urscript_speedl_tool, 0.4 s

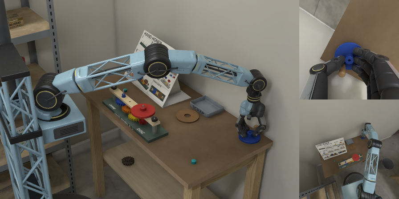R 476 1280 1764, 2 100 -1, -91 3 41, 24, tips 0 -24 176, 30 20 177, 0 23 179, -30 20 177. Base. Camera 1321, 0 53 85, 100 0 0

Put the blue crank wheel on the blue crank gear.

speedl(in_tool([0.000, 0.013, -0.049, 0.00, 0.00, 0.11]), a=5)
rq_move(242)
set_thumb([0.000, 0.015, -0.003])
set_index([0.000, -0.011, -0.003])
set_middle([0.000, -0.016, -0.005])
set_ring([0.000, -0.011, -0.003])
set_base([0.000, 0.000, 0.000])
